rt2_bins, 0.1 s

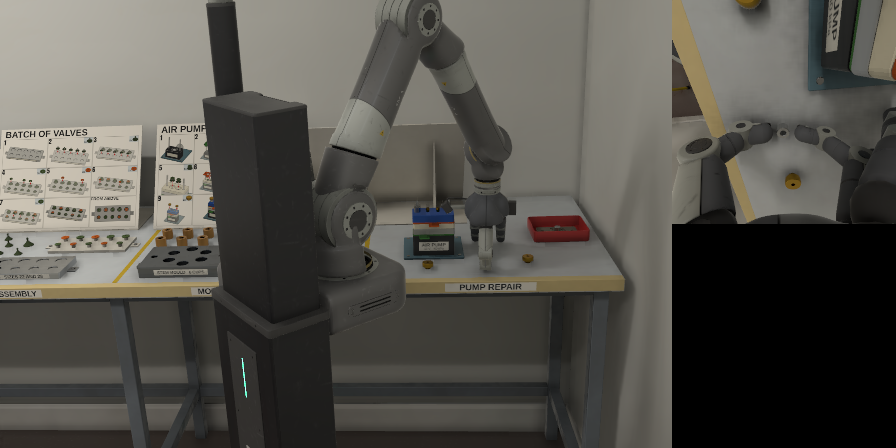R 510 67 805, 2 2 -100, 72 69 2, 26, tips 0 -26 157, 30 124 157, 0 23 160, -30 125 157. Base. Camera -698 -1167 1521, 51 79 -33, 83 -56 -5

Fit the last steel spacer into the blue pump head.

0 128 128 128 128 128 128 216 128 130 128 128 128 128 128 126 128 128 128 128 128 128 128
